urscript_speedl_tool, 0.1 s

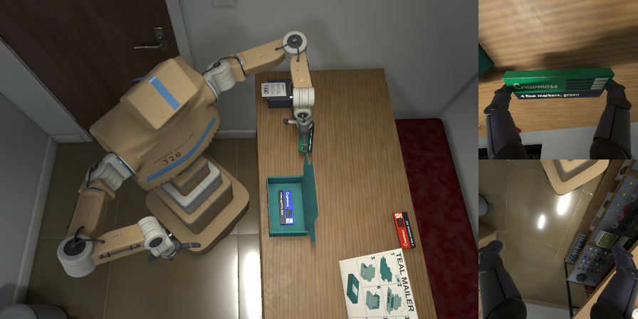R -274 1341 197, 0 100 1, 96 -1 29, 126, tips 0 -94 133, 0 92 134. L 259 1396 702, 21 98 -3, 15 0 99, 126, tips 0 81 142, 0 -81 142. Base. Camera 1501, -2 92 39, 100 3 0

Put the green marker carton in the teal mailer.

speedl(in_tool([0.000, 0.000, 0.000, 0.00, 0.00, 0.00]), a=5) # right
rq_move(0) # right
set_thumb([0.000, 0.000, 0.000]) # right
set_index([0.000, 0.000, 0.000]) # right
speedl(in_tool([0.219, -0.087, -0.039, 0.00, 0.28, -0.14]), a=5) # left
rq_move(0) # left
set_thumb([0.000, 0.000, 0.000]) # left
set_index([0.000, 0.000, 0.000]) # left
set_base([0.000, 0.000, 0.00])
